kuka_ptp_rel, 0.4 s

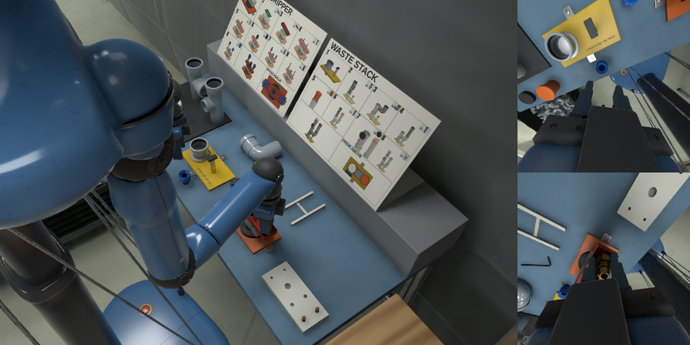R joints -7 -6 102 0 -97 67, 396 -176 111, 0 0 -100, -86 -51 0, 26. L joints -8 -10 115 0 -105 -37, 367 173 161, 0 0 -100, -71 -71 0, 39. Torso joints 795. Base. Camera -120 -689 1204, 44 47 -77, 72 -69 0

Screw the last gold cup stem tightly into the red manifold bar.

R: PTP_REL {A1 0.22, A2 -0.08, A3 0.06, A4 0.17, A5 0.03, A6 51.26}
R: GRIP(0.0)
L: PTP_REL {A1 -0.06, A2 -0.04, A3 0.06, A4 -0.02, A5 -0.01, A6 0.06}
